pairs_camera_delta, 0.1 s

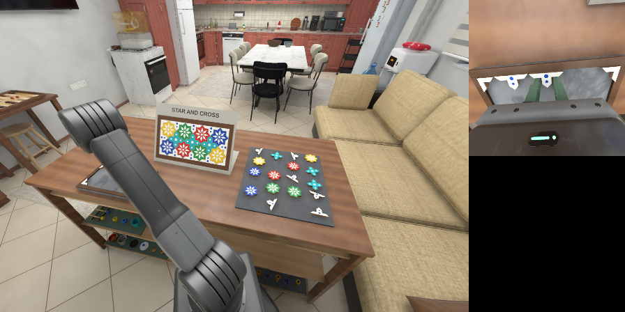R -525 68 855, -1 77 64, 98 15 -17, 26. Base. Camera 633, 0 -77 -64

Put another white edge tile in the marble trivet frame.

position x=+0 y=-4 z=-3 grip=+7 | base forward=+0 left=+0 turn_left=+0.0
